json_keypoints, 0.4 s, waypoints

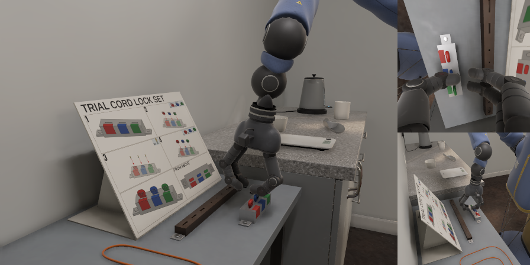R 492 158 49, 16 2 -99, 98 9 16, 13, tips 0 -18 159, 15 17 160, -15 17 160. Camera 47 806 334, 67 -72 -18, -73 -69 1
{"arm": {"points": [473.0, 155.3, 167.3, 475.8, 156.7, 46.2, 507.8, 159.7, 51.4], "thumb": [0.0, -17.8, 158.9], "index": [15.2, 17.2, 160.4], "middle": [-15.2, 17.3, 160.3]}}

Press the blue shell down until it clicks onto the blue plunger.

{"arm": {"points": [471.4, 154.7, 172.2, 472.3, 155.7, 50.6, 511.2, 159.4, 57.4], "thumb": [0.0, -25.4, 164.1], "index": [15.2, 17.2, 160.3], "middle": [-15.2, 17.2, 160.2]}}
